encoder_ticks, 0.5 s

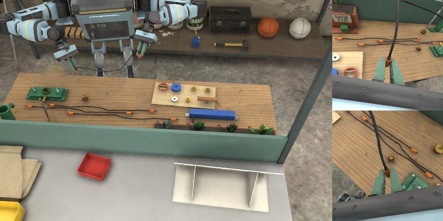R joints 136 56 -95 125 -99 65 31, 511 -174 169, 48 30 -83, 64 -76 10, 12. L joints 128 69 -85 141 -119 57 53, 483 183 213, 71 -41 -57, -50 -86 0, 12. Torso joints 377. Base. Camera 1877 155 1398, -64 8 -77, 13 99 -1
3595,2683,962,3467,917,2786,2406,12,3508,2831,1076,3648,690,2693,2656,12,377,0,0,2048

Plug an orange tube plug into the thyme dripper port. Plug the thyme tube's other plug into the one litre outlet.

3564,2808,1008,3619,739,2686,2614,0,3508,2830,1076,3648,690,2693,2657,0,377,0,0,2048
